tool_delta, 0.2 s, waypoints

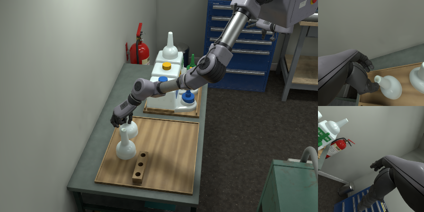R 584 905 1810, -12 77 63, -74 -49 46, 96, tips 15 -12 123, 26 105 124, 5 106 125, -16 106 122, -40 102 103. L -184 1024 1125, 0 100 0, 96 0 27, 41, tips 15 -19 124, 23 -75 126, 5 -75 126, -11 -40 66, -27 -38 60. Base. Camera 1234, -1 63 77, 100 1 0

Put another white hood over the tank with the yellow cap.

R500500500500500501500t500500500i500500500r500500500 L496497502501500500501t500500500i500500500r500500500l500500500 B500500500
